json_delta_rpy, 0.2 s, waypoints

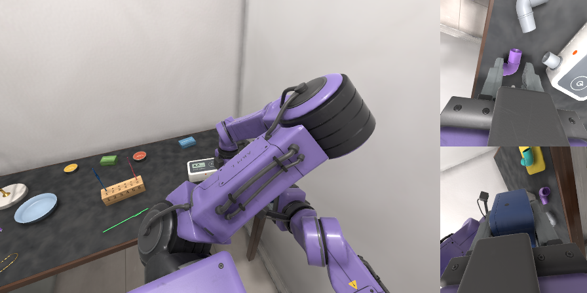R 336 335 165, 15 89 -42, -22 -39 -89, 54. L 273 490 59, -6 -7 -100, -17 98 -6, 33. Camera 83 80 586, 29 72 -63, 93 -38 0

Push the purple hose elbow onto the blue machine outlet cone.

{"right": {"position": {"x": -0.1, "y": -0.2, "z": 0.7}, "rotation": {"roll": 0.1, "pitch": 0.1, "yaw": 0.0}, "grip": 0.47}, "left": {"position": {"x": -3.1, "y": -1.2, "z": -26.3}, "rotation": {"roll": 0.0, "pitch": -0.1, "yaw": 0.0}}}
